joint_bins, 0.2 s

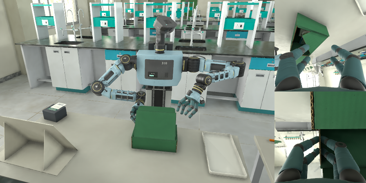R joints 44 46 -97 134 -40 -91 5, 434 -113 125, 98 0 -21, 0 100 0, 0, tips 19 -7 130, 19 5 131, -19 6 130, -19 -6 131. L joints 93 79 -96 135 79 -47 -91, 446 161 198, 47 -47 -75, 83 53 18, 55, tips 18 36 131, 19 -36 131, -19 -36 131, -19 36 131. Torso joints 666. Base. Camera 1485 40 771, -91 -13 -40, -14 99 -1

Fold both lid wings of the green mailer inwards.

128 128 128 129 128 128 128 1 128 128 128 128 128 128 128 128 128 128 128 128 149 81 126 101 161 89 121 127 128 128 128 128 128 128 128 128 128 128 128 128 127 128 128 128
